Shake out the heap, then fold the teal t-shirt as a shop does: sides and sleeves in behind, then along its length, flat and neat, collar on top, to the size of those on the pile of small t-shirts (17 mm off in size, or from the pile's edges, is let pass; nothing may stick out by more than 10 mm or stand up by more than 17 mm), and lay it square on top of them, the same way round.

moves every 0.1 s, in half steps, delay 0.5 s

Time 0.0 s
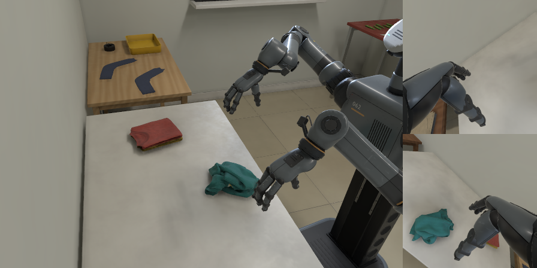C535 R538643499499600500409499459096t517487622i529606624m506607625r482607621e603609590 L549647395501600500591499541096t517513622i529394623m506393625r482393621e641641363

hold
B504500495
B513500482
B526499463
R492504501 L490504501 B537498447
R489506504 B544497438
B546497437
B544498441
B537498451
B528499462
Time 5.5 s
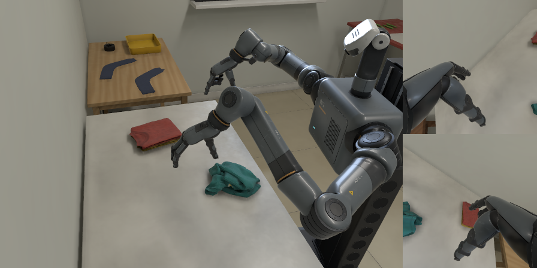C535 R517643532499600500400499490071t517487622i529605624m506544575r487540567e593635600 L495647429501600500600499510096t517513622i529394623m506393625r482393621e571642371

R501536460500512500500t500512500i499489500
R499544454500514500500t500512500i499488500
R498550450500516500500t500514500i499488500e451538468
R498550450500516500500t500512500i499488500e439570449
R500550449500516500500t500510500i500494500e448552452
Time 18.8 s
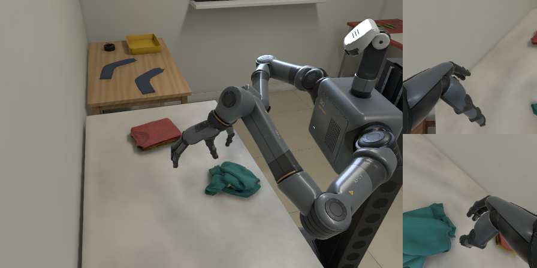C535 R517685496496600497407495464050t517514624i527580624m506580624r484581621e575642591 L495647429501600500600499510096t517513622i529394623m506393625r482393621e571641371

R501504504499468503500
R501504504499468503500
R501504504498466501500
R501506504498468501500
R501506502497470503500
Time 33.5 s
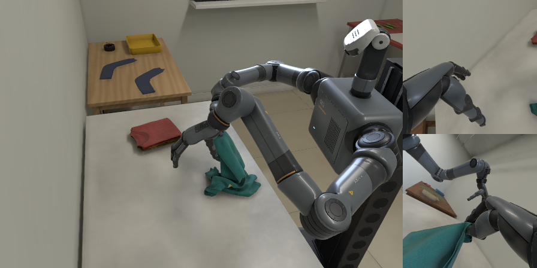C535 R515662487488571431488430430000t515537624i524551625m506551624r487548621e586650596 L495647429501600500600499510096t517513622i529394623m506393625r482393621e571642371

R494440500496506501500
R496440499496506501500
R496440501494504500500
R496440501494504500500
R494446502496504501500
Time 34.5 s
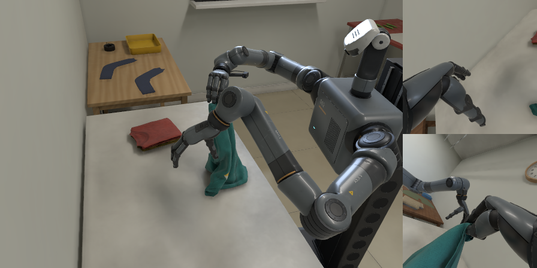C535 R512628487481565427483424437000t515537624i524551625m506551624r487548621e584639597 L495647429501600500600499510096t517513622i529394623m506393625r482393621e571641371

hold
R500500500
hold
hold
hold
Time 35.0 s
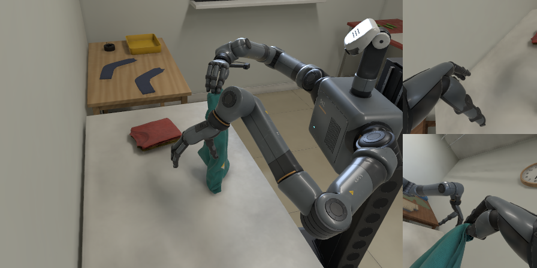C535 R511619487478564427482424438000t515537624i524551625m506551624r487548621e583634597 L495647429501600500600499510096t517513622i529394623m506393625r482393621e572641371

hold
hold
hold
hold
hold
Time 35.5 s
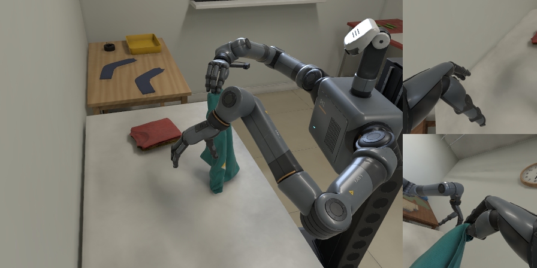C535 R511619487478564427482423438000t515537624i524551625m506551624r487548621e583634597 L495647429501600500600499510096t517513622i529394623m506393625r482393621e572641371

hold
hold
hold
hold
hold
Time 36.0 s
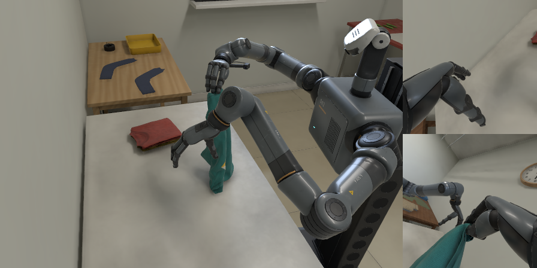C535 R511619487478564427482423438000t515537624i524551625m506551624r487548621e583634597 L495647429501600500600499510096t517513622i529394623m506393625r482393621e572641371

hold
hold
hold
hold
hold
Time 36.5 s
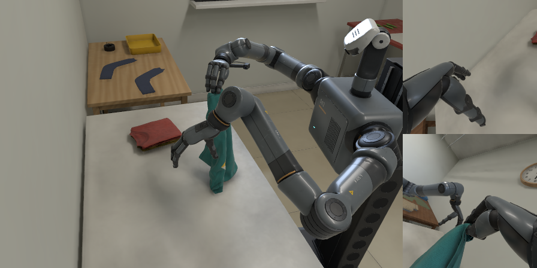C535 R511619487479564427482423438000t515537624i524551625m506551624r487548621e583634597 L495647429501600500600499510096t517513622i529394623m506393625r482393621e572641371

hold
hold
hold
hold
hold
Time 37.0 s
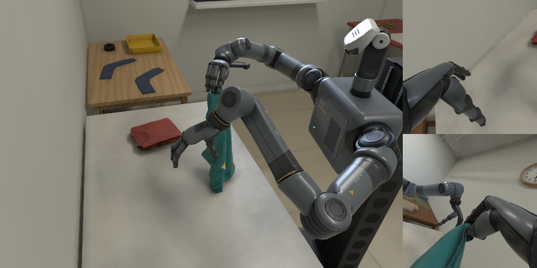C535 R511619487478564427482423438000t515537624i524551625m506551624r487548621e583634597 L495647429501600500600499510096t517513622i529394623m506393625r482393621e572641371

hold
R498494501500502500500 L501498497503498501500t500495501i499505501m500506500r501506500
R496488499500504500500 L504498494507496502500t500489502i499511501m500511500r501511500
R495484497502508499500 L507496489511494503500i499511501m500512500r501512500
R493478498504510499500 L508494487514494504500t500488500i499512500m500512500r501512500
R491472499502510499500 L508492487518492504500t500489500i499512500m500512500r501512500
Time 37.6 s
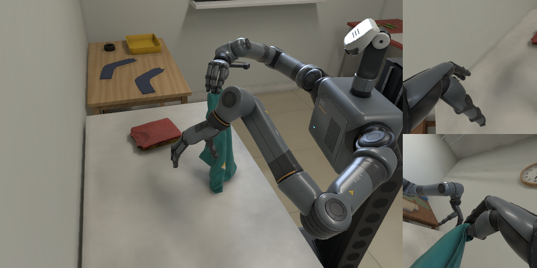C535 R511619487478564427482423438000t515537624i524551625m506551624r487548621e583634597 L495647429501600500600499510096t517513622i529394623m506393625r482393621e572641371

R487470498502512499500 L510492486521490506500t500490500i499511500m500512500r501512500
R485470499502514499500 L511492488521488506500t500488500i499510500m500511500r501511500
R486472496504512499500 L511492488521488506500t500490500i500504500m500502500r500505500
R488472496504512499500 L511490490521490506500t500501500m500501500
R486472496502514499500 L512492492521490506500t500499500i500502500m500503500r500502500
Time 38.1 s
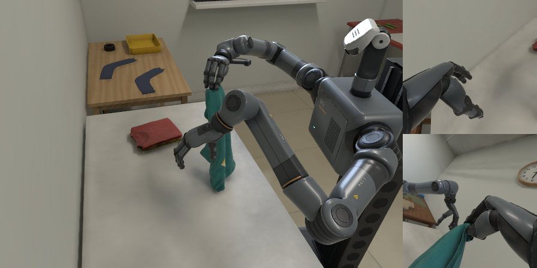C535 R510616487475565429479424438000t515537624i524551625m506551624r487548621e584629597 L496646428498600508599501514078t517501624i528407625m506406625r483407621e574643368

R486476496502514499500 L511492494521490506500t500491499i500506499
R486480496503512497500 L511490494521490506500t501474496i499514498m500507499
R484482497503512497500 L511490496521488506500t500499500i500501500m500501500
R484482495502512499500 L511492496520488504500i500495501m500499500
R485484492502512499500 L510492499520490504500
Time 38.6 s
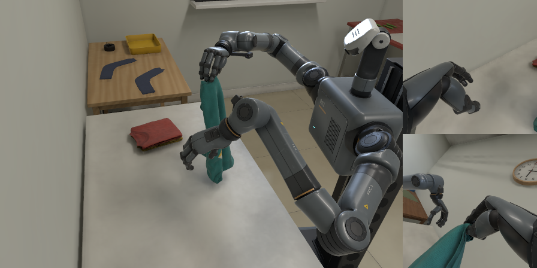C535 R505607486467568434470426440000t515537624i524551625m506551624r487548621e584620596 L499643425490595529597502525052t517488624i527420625m506418625r484420621e581648364

R487488492504514499500e491486491 L511490501521490506500
R485492492504514499500 L511490501520488508500t500502500
R485492492504516499500 L511488503518488511500
R485492492503516497500 L513488506516488511500
R484492491501516497500 L513490506516488511500
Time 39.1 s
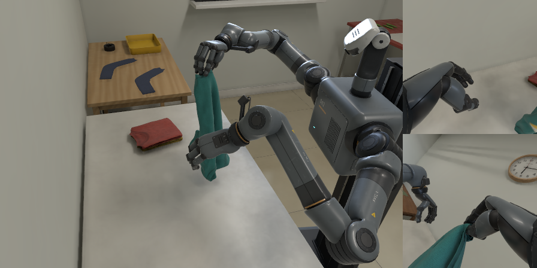C535 R501602485461570440462428442000t515537624i524551625m506551624r487548621e582615594 L501641424481587546593501536042t517481624i526423625m506422624r485422621e587653361

R482494491501516497500 L513490508517488513500
R482494491503516497500 L514488510517486513500
R482494489503516497500 L513488513517486513500
R482494489503516497500 L513488515515488514500
R482494489503516497500 L514488516515488512500
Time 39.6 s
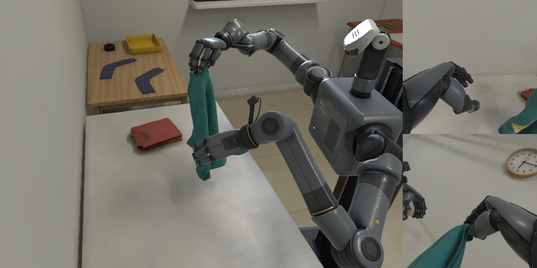C535 R496599483455573448452431446000t515537624i524551625m506551624r487548621e578613591 L504637426468575557588502547046t517484624i526422625m506422624r485422621e592660361

R482494491503516497500 L515488518516488511500
R485496492501514497500 L512490517514490510500e497524518
R487498492501512497500 L508490516509492509500e480556549
R487498492501510497500 L507490515509492509500e461600612
R483496493501512497500 L510492518514490510500e459616661
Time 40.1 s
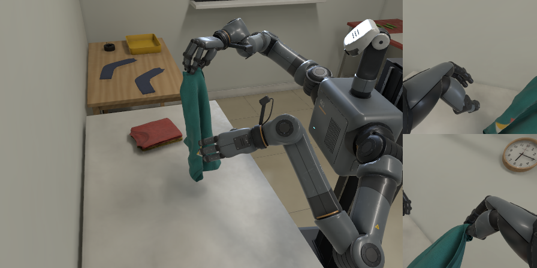C535 R491598480450575457442434452000t515537624i524551625m506551624r487548621e570614586 L507633429451561563581505558046t517484624i526422625m506422624r485422621e595667362

R481498494503514497500 L512490523514488510500e472592669
R480498490503516497500 L513488527515486512500e489560651
R481494487503516497500 L515486527516486511500e504538619
R480496485503516497500 L515486527516488511500e510524581
R479498486503516497500 L514486529515488514500e511514545
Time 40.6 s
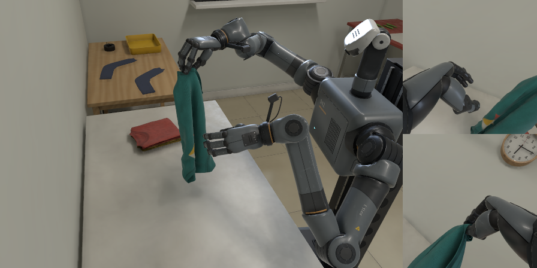C535 R486597478448578465434437459000t515537624i524551625m506551624r487548621e564613581 L509630433440547564575505566046t517484624i526422625m506422624r485422621e591681376

R479498488504514499500 L512486530515488512500e506506511
R482498491504512499500 L511486528514490510500e499498485
R487498494502510499500 L509490522509492509500e497496480
R492500494499508498500 L507494515506496506500e496496482
R494498496 L503496508503498503500e497496491
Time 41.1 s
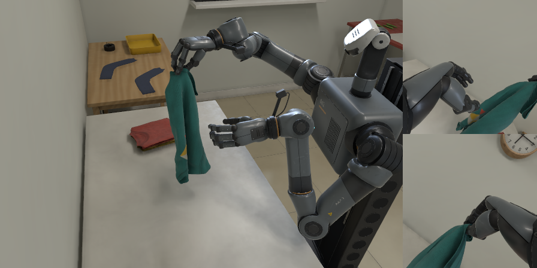C535 R480597476446580475426441468000t515537624i524551625m506551624r487548621e557611573 L513625441428530562566503575046t517484624i526422625m506422624r485422621e589697412

Le499498496
R501500502
hold
hold
hold
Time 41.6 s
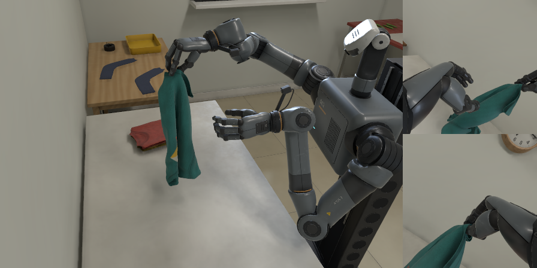C535 R476597474446582481422443474000t515537624i524551625m506551624r487548621e553610566 L515622446421518558559500581046t517484624i526422625m506422624r485422621e589697411

hold
hold
hold
hold
hold
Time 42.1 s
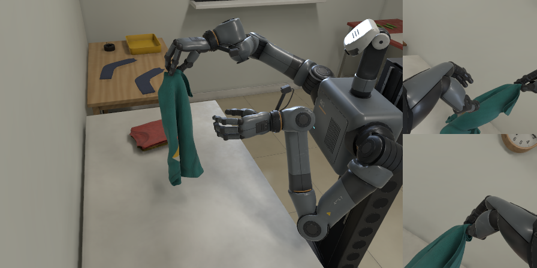C535 R476596474446582481422443474000t515537624i524551625m506551624r487548621e553610566 L515622447421518558559501581046t517484624i526422625m506422624r485422621e589697410

hold
hold
hold
hold
hold
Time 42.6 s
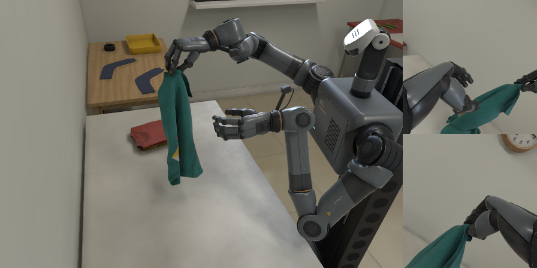C535 R476597474446582481422443474000t515537624i524551625m506551624r487548621e553610566 L515622447421518558559500581046t517484624i526422625m506422624r485422621e589697410

hold
hold
hold
hold
hold
hold
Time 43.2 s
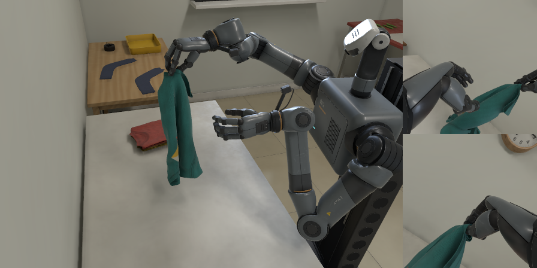C535 R476597474446582481422443474000t515537624i524551625m506551624r487548621e553610566 L515622447421518558559500581046t517484624i526422625m506422624r485422621e589697410

hold
hold
hold
hold
hold
L498498507502500499500t500497500i500503500m500503500r500503500e492494494
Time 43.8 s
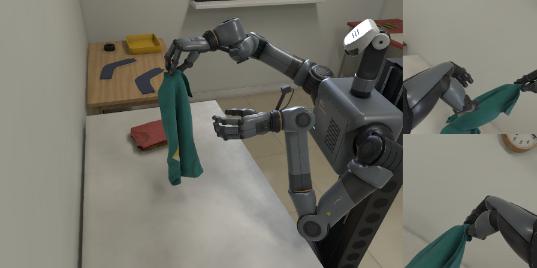C535 R476597474446582481422443474000t515537624i524551625m506551624r487548621e553610566 L515622447421518558559500581046t517484624i526422625m506422624r485422621e589697410

L492496513t500495500i499505500m500505500r500505500e482486489
L485494520501500497500t500495500i499505500r500505500e474480485
L482494527501502496500t500495500i499506500m500505500r500505500e470478497
L477494533t500496500m500505500r500504500e468480513
L475492538501502496500t500495499i500504499m500501500e465474508
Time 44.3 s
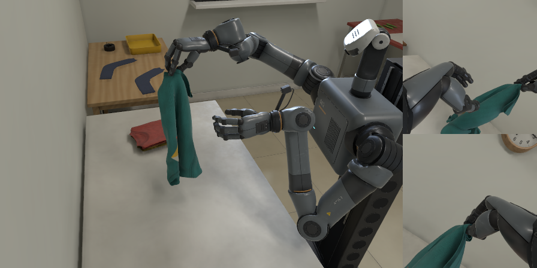C535 R476597474446582481422443474000t515537624i524551625m506551624r487548621e553610566 L515622447421518558559500581046t517484624i526422625m506422624r485422621e589697410

L475490540t501484496i499509498m500504499e461466498
L475492538501500496500t500498500i500502500m500501500e466470505
L475492538501500496500t500492498i500505499m500504499e468474517
L475490538501502496500t499508502i500496501m500499501e468472511
L475492538501502496500e466466501
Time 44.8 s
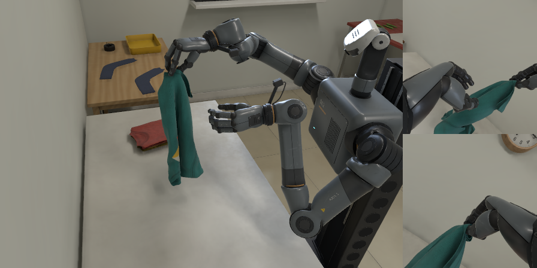C535 R476597474446582481422443474000t515537624i524551625m506551624r487548621e553610566 L510621454422519559560498580032t517478624i526429625m506429624r485429621e582692409

L475492538501502496500e470468506
L477490533i500498500e474468504
L480492530501502497500e475468496
L486494521e482476497
L492496513e491486505
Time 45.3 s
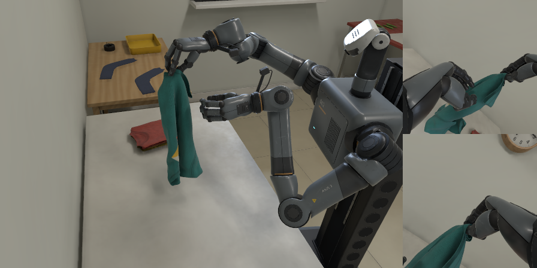C535 R476597474446582481422443474000t515537624i524551625m506551624r487548621e553610566 L503619465423522560560495580023t517471623i525433624m506431624r485430621e572684411

L496498508
L499500503500500500500
hold
hold
hold
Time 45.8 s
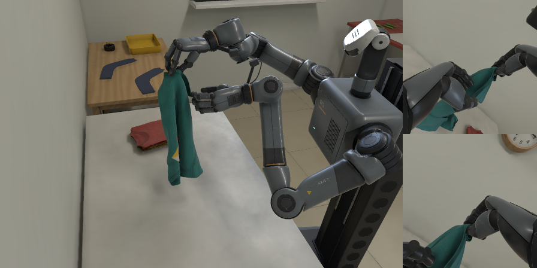C535 R476597474446582481422443474000t515537624i524551625m506551624r487548621e553610566 L497617473424524561561493579030t517476624i526430625m506430625r485430621e565675411

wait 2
L498500501
L495500504
L492502507
L491504511
L489504512
L487504513
L485504513
L485504513
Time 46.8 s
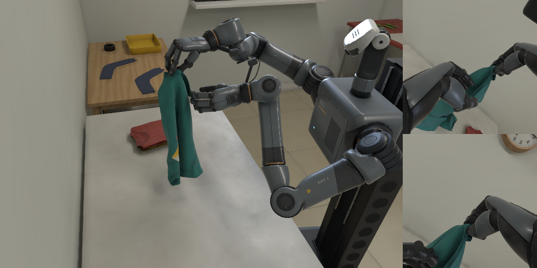C535 R476597474446582481422443474000t515537624i524551625m506551624r487548621e553610566 L496617474424524561561493579030t517476624i526430625m506430625r485430621e564675412

L487504513
L489504510
L492502509e494490496
L494502506e492486488
Le495490491
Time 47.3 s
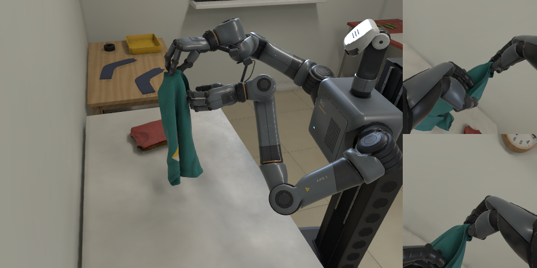C535 R476597474446582481422443474000t515537624i524551625m506551624r487548621e553610566 L492618477424524561561493579030t517476624i526430625m506430625r485430621e564674414

L500500500
hold
hold
hold
hold
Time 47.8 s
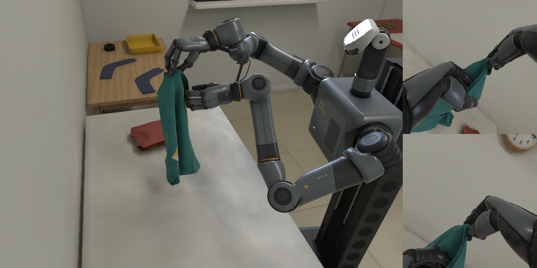C535 R476597474446582481422443474000t515537624i524551625m506551624r487548621e553610566 L490619480424524560561493579030t517476624i526430625m506430625r485430621e562672414

hold
hold
hold
hold
hold
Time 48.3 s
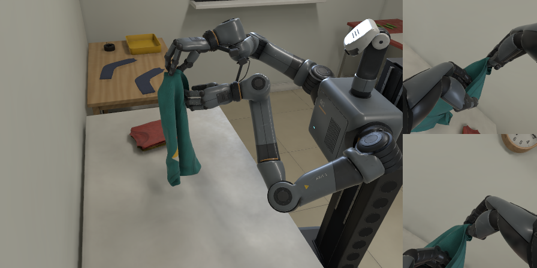C535 R476597474446582481422443474000t515537624i524551625m506551624r487548621e553610566 L489619480424524560561493579030t517476624i526430625m506430625r485430621e562671414

hold
hold
hold
hold
hold
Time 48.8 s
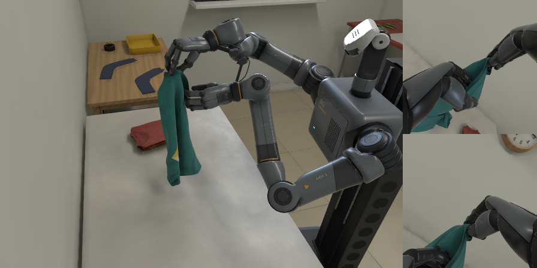C535 R476597474446582481422443474000t515537624i524551625m506551624r487548621e553610566 L489619480424524561561493579030t517476624i526430625m506430625r485430621e562671414

hold
hold
hold
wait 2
Lt500494500i500504500m500506500r500505500
hold
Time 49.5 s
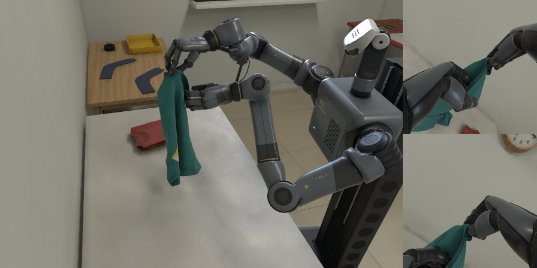C535 R476597474446582481422443474000t515537624i524551625m506551624r487548621e553610566 L489619480424524561561493579030t517476624i526430625m506430625r485430621e562671414

Lt500494500i500505500m500506500r500505500
Lt500495500i500505500m500506500r500505500
Lt500495500i500505500m500506500r500505500
Lt500495500i500505500m500506500r500505500
Lt500495500i500505500m500506500r500506500
Lt500495500i500505500m500506500r500506500
Lt500495500i500505500m500506500r501506500
Lt500495500i500505500m500506499r501506500
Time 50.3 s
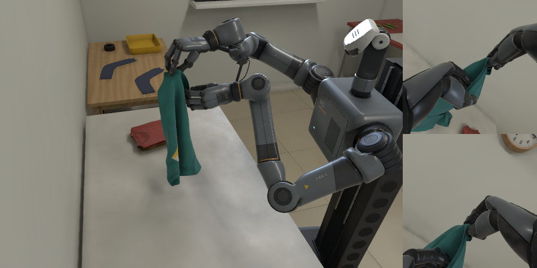C535 R476597474446582481422443474000t515537624i524551625m506551624r487548621e553610566 L489619480424524561561493579017t517470624i525436625m506437625r486436621e562671414

Lt500494500i499505500m500506499r501506500
Lt500493499i499506499r501506500
Lt500496499i499507499
Lt501491498i500505499
Lt502483495i499508497m500506497
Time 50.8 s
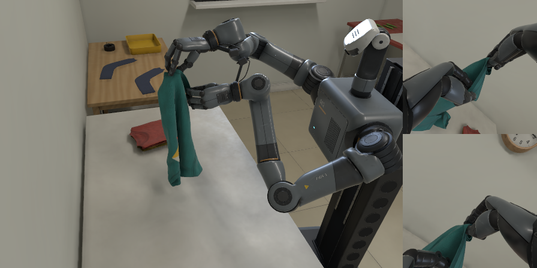C535 R476597474446582481422443474000t515537624i524551625m506551624r487548621e553610566 L489619480424524561561493579001t517462624i524443625m506447625r487445621e562671414

Lt503475491i499512495m500508496
Lt503473489i499513494m500510495
Lt503472490
hold
Lt504473490
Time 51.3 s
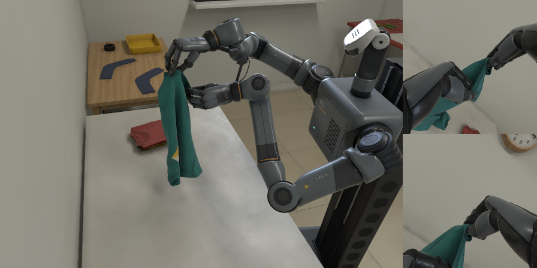C535 R476597474446582481422443474000t515537624i524551625m506551624r487548621e553610566 L489619480424524561561493579000t516463625i524447626m506449626r487452621e562671414

hold
hold
hold
hold
hold
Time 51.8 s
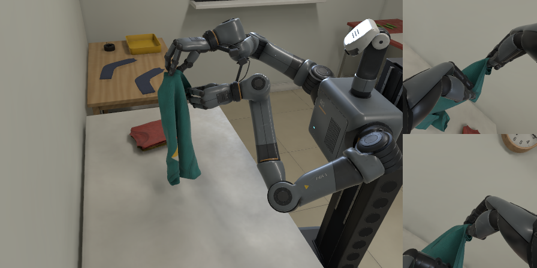C535 R476597474446582481422443474000t515537624i524551625m506551624r487548621e553610566 L489619480424524561561493579000t515461625i524447626m506449626r487452621e562671414

hold
hold
hold
hold
hold
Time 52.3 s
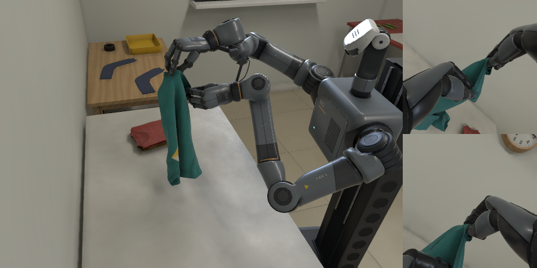C535 R476597474446582481422443474000t515537624i524551625m506551624r487548621e553610566 L489619480424524561561493579000t516460625i524447626m506448626r487452621e562671414

hold
R501498502500498500500 L503496497497502499500
R501498504500494500500 L504494494495506497500
R502498506500490500500 L507490489491508499500
R503498508500488500500 L508486485487512498500
R501498510500484500500 L509482482484514497500
R502498512500482500500 L509482482482516497500
R503496514500482500500 L509480482482516497500
R502496512500482500500 L509480482482516497500
R503496509499480498500 L509480482480516498500
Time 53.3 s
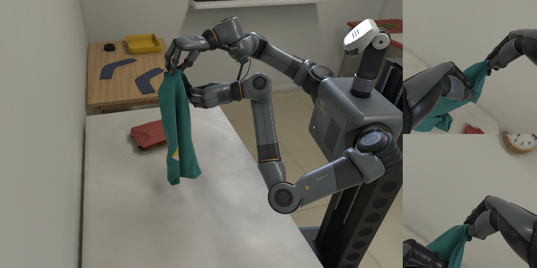C535 R476596475447582478424442470000t515537624i524551625m506551624r487548621e554610568 L491618478427528563564496576000t516460625i524447626m506448626r487452621e562671412

R503496509499480498500e513496515 L506480481480516496500
R503496509500482500500 L507480483482518496500
R503496509500482500500 L506480485482518497500
R503496508500482500500 L506478485482516497500
R503496508500482500500 L504478486482516497500e492468482
